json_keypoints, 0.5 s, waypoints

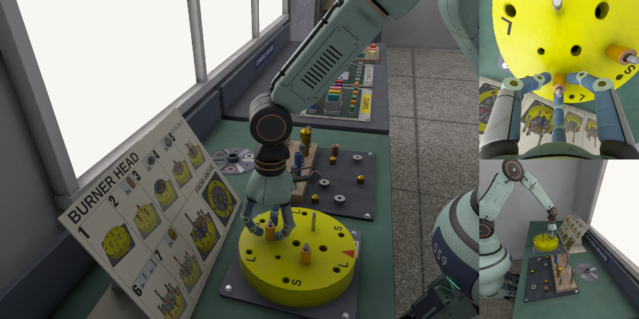R 451 -45 932, 0 0 -100, 42 91 0, 29, tips 0 -23 146, 19 11 145, -20 10 146. Base. Camera 542 529 1448, -5 -86 -51, -99 9 -5
{"arm": {"points": [450.7, -44.5, 1051.7, 440.9, -67.1, 931.7, 461.4, -22.6, 931.6], "thumb": [0.0, -23.0, 146.0], "index": [18.9, 11.3, 145.4], "middle": [-20.0, 10.4, 145.8]}, "base": [0.0, 0.0, 0.000]}

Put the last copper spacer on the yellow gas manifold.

{"arm": {"points": [450.0, -45.2, 1077.6, 438.4, -71.5, 957.6, 462.5, -19.4, 957.6], "thumb": [0.0, -26.9, 146.0], "index": [22.6, 13.4, 145.9], "middle": [-22.5, 13.4, 146.7]}, "base": [-0.1, 0.3, 0.000]}
